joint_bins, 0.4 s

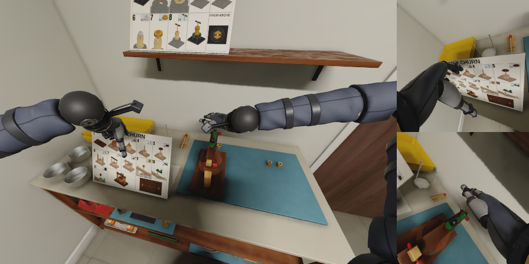R joints 123 46 -123 123 51 -55 85, 551 -145 286, 23 3 -97, 96 16 23, 26, tips 59 102 75, 25 139 102, 4 147 108, -18 140 102, -41 113 94. L joints 98 51 -83 119 64 -94 81, 521 200 316, 0 0 -100, -96 -26 0, 96, tips 15 13 123, 24 -106 124, 6 -106 125, -10 -40 66, -21 -39 59. Torso joints 705. Base. Camera 135 -13 648, 77 -12 -63, -15 -99 0

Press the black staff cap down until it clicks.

128 128 128 128 128 128 128 0 116 99 139 120 63 150 128 50 119 133 60 125 137 86 132 128 128 128 128 128 128 128 255 128 128 128 128 128 128 128 128 128 128 128 128 128 128 128 128 128 128 128
